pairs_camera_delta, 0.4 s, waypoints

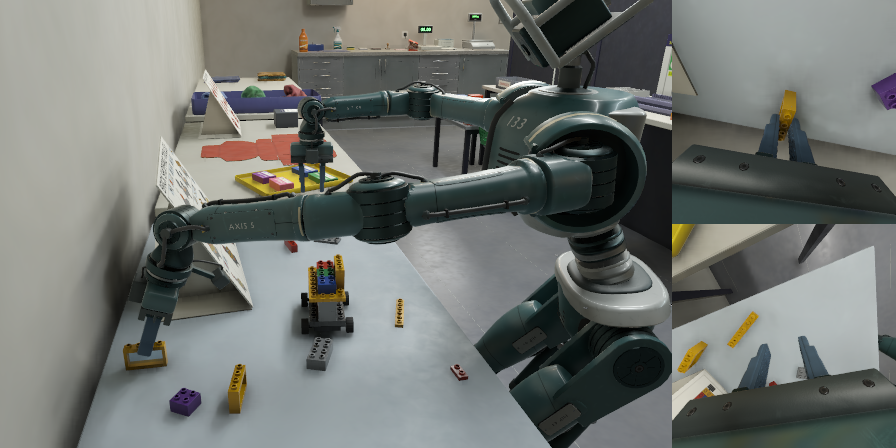R -64 -99 1470, 0 94 35, 100 -2 6, 40. L -304 192 872, -34 90 28, 18 36 -92, 14. Base. Camera 533, 0 -93 -36

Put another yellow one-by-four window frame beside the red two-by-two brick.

L: position x=+89 y=-82 z=-15 rotation rx=-0.2 ry=-14.3 rz=-5.3 grip=-14 | base forward=+0 left=+0 turn_left=+0.0
